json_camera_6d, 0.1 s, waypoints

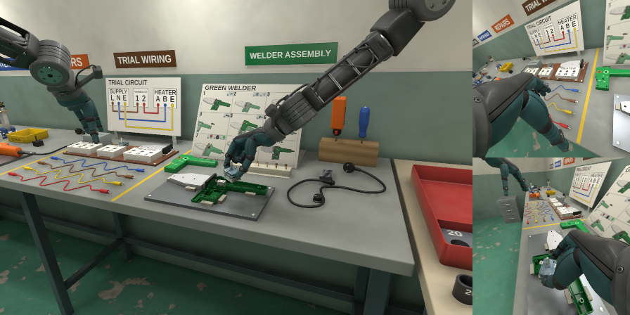R -7 35 744, -41 91 -4, -63 -25 73, 19, tips 16 23 124, 16 70 125, 7 45 63, -11 43 55. L -382 -65 779, 18 89 42, 37 33 -87, 96, tips 15 12 123, 21 -106 124, 4 -106 125, -13 -107 122. Base. Camera 399, -4 -93 -36
{"right": {"position": [-0.007, 0.035, 0.744], "rotation": [-0.661, -0.322, -0.678, -0.630, -0.253, 0.734], "gripper": 0.019, "thumb": [0.016, 0.023, 0.124], "index": [0.016, 0.070, 0.125], "middle": [0.007, 0.045, 0.063], "ring": [-0.011, 0.043, 0.055]}, "left": {"position": [-0.382, -0.065, 0.779], "rotation": [0.912, -0.309, 0.268, 0.368, 0.331, -0.869], "gripper": 0.096, "thumb": [0.015, 0.012, 0.123], "index": [0.021, -0.106, 0.124], "middle": [0.004, -0.106, 0.125], "ring": [-0.013, -0.107, 0.122]}, "base": [0.000, 0.000, 0.000]}

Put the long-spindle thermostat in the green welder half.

{"right": {"position": [-0.021, 0.034, 0.752], "rotation": [-0.763, -0.376, -0.526, -0.431, -0.311, 0.847], "gripper": 0.004, "thumb": [0.018, 0.039, 0.121], "index": [0.017, 0.055, 0.121], "middle": [0.007, 0.044, 0.064], "ring": [-0.010, 0.043, 0.056]}, "left": {"position": [-0.382, -0.066, 0.779], "rotation": [0.912, -0.309, 0.268, 0.368, 0.332, -0.869], "gripper": 0.096, "thumb": [0.015, 0.012, 0.123], "index": [0.021, -0.106, 0.124], "middle": [0.004, -0.106, 0.125], "ring": [-0.013, -0.107, 0.122]}, "base": [0.000, 0.000, 0.000]}
